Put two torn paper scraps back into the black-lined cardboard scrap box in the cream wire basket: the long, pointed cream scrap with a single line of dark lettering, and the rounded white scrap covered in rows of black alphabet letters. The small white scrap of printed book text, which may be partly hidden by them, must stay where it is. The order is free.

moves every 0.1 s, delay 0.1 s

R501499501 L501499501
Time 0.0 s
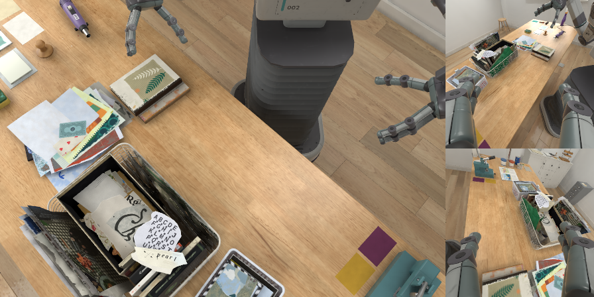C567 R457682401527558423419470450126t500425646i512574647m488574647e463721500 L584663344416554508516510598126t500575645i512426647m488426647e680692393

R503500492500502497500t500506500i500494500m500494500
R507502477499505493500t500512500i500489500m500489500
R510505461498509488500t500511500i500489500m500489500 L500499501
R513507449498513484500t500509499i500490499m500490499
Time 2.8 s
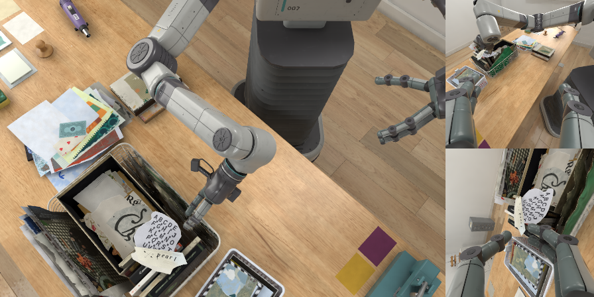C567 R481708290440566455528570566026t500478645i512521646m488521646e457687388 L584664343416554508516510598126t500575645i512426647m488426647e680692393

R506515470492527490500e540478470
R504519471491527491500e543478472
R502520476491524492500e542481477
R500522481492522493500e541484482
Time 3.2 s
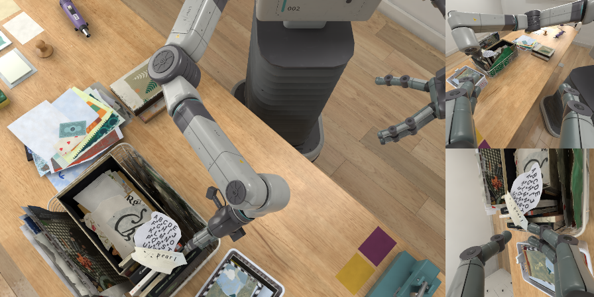C567 R483715279435570470556571543026t500478645i512521646m488521646e469679379 L584664343416554508516510598126t500575645i512426647m488426647e680692393

R498520488493517495500e534488487
R497516494494512497500e525491492
R497510499496507498500e516495495
R499503501e509498497
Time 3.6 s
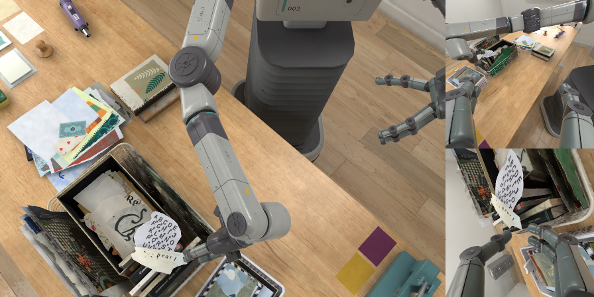C567 R482723274433572480568570521026t500478645i512521646m488521646e483673373 L585663343416554508516510598126t500575645i512426647m488426647e680692393

hold
hold
hold
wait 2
R499497503
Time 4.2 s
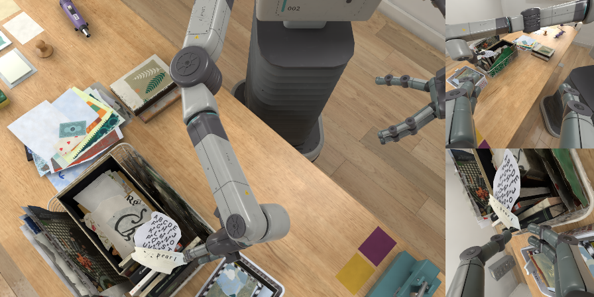C567 R483724274434572479569570521026t500478645i512521646m488521646e483673373 L585663343416554508516510598126t500575645i512426647m488426647e680692393

hold
hold
hold
R494505502
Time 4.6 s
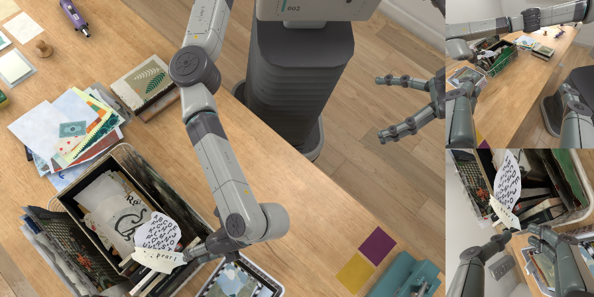C567 R482723274434572479569570521026t500478645i512521646m488521646e482673373 L584664343416554508516510598126t500575645i512426647m488426647e680692393

R488510501e502498499
R485511500e502495499
R486506500e502495499
R487503501e501496499
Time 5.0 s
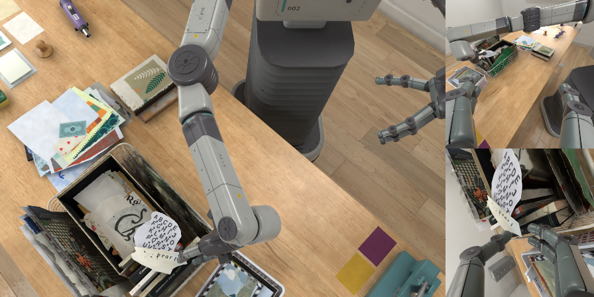C567 R477728274433572480569570521026t500478645i512521646m488521646e481672373 L584664343416554508516510598126t500575645i512426647m488426647e680692393

R486499500
R486498500
R488498501t500502500i500498500m500498500
R493497502t500505500i500495500m500495500
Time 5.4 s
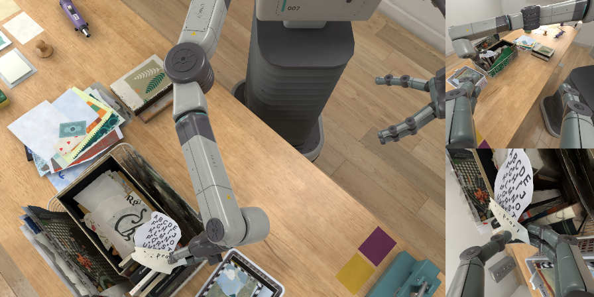C567 R471728273434572479569570521026t500478645i512521646m488521646e479671374 L584664343416554508516510598126t500575645i512426647m488426647e680692393

R499497502
R502496502t500505500i500495500m500495500
R502496503t500505500i500495500m500495500
R502495503t500505500i500495500m500495500
